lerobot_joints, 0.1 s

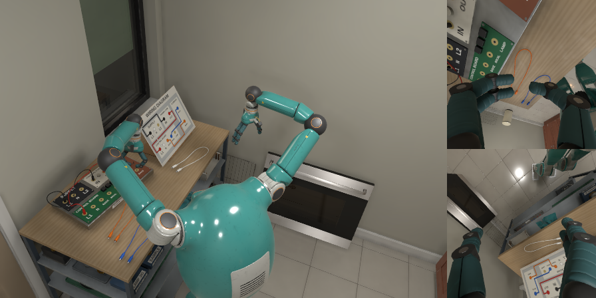R joints 7 127 26 108 -48 96 122, 319 -354 330, 0 0 -100, 0 100 0, 126, tips 0 -75 146, 12 74 147, -12 74 147. L joints 118 43 -102 70 -62 95 -80, 517 159 200, -16 19 -97, -57 -82 -7, 22, tips 0 20 130, 12 -19 131, -12 -19 130. Torso joints 478. Base. Camera -713 556 1386, 61 -46 -64, -55 -83 7
{"right_j1.pos": 6.9, "right_j2.pos": 126.9, "right_j3.pos": 25.6, "right_j4.pos": 108.5, "right_j5.pos": -48.4, "right_j6.pos": 95.5, "right_j7.pos": 122.1, "right_grip.pos": 100, "right_thumb_x.pos": 0.0, "right_thumb_y.pos": -74.9, "right_thumb_z.pos": 145.6, "right_index_x.pos": 11.5, "right_index_y.pos": 73.6, "right_index_z.pos": 146.7, "right_middle_x.pos": -11.5, "right_middle_y.pos": 73.6, "right_middle_z.pos": 146.7, "left_j1.pos": 118.4, "left_j2.pos": 43.0, "left_j3.pos": -102.3, "left_j4.pos": 69.8, "left_j5.pos": -62.0, "left_j6.pos": 95.1, "left_j7.pos": -79.6, "left_grip.pos": 17, "left_thumb_x.pos": 0.0, "left_thumb_y.pos": 19.8, "left_thumb_z.pos": 129.5, "left_index_x.pos": 11.5, "left_index_y.pos": -18.8, "left_index_z.pos": 130.7, "left_middle_x.pos": -11.5, "left_middle_y.pos": -18.8, "left_middle_z.pos": 130.4, "t1.pos": 478.2, "forward.pos": 0.0, "left.pos": 0.0, "turn_left.pos": 0.0}

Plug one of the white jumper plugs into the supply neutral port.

{"right_j1.pos": 6.7, "right_j2.pos": 126.8, "right_j3.pos": 25.6, "right_j4.pos": 108.3, "right_j5.pos": -48.5, "right_j6.pos": 95.5, "right_j7.pos": 121.9, "right_grip.pos": 100, "right_thumb_x.pos": 0.0, "right_thumb_y.pos": -74.9, "right_thumb_z.pos": 145.6, "right_index_x.pos": 11.5, "right_index_y.pos": 73.6, "right_index_z.pos": 146.8, "right_middle_x.pos": -11.5, "right_middle_y.pos": 73.6, "right_middle_z.pos": 146.8, "left_j1.pos": 118.4, "left_j2.pos": 42.7, "left_j3.pos": -102.3, "left_j4.pos": 69.4, "left_j5.pos": -62.0, "left_j6.pos": 95.2, "left_j7.pos": -79.7, "left_grip.pos": 17, "left_thumb_x.pos": 0.0, "left_thumb_y.pos": 20.2, "left_thumb_z.pos": 129.5, "left_index_x.pos": 11.5, "left_index_y.pos": -18.7, "left_index_z.pos": 130.5, "left_middle_x.pos": -11.5, "left_middle_y.pos": -18.7, "left_middle_z.pos": 130.5, "t1.pos": 478.2, "forward.pos": 5.5, "left.pos": -16.0, "turn_left.pos": 1.8}
